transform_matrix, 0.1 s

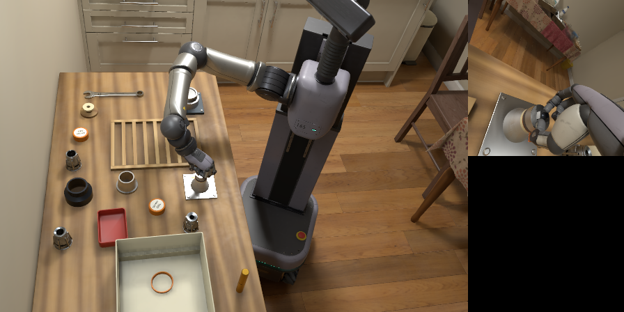R 427 -269 68, 0 0 -100, 5 100 0, 6, tips 15 25 90, 15 50 91, 5 36 61, -8 34 54. Base. Camera 1262 -54 1164, -65 -10 -75, -30 94 13
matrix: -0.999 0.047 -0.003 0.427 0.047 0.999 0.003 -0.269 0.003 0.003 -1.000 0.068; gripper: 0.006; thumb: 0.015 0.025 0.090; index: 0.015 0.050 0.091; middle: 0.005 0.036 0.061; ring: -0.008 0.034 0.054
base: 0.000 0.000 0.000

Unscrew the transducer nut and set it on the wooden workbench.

matrix: -1.000 0.021 -0.003 0.427 0.021 1.000 0.004 -0.269 0.003 0.004 -1.000 0.069; gripper: 0.000; thumb: 0.015 0.036 0.085; index: 0.018 0.040 0.085; middle: 0.005 0.036 0.058; ring: -0.008 0.033 0.053
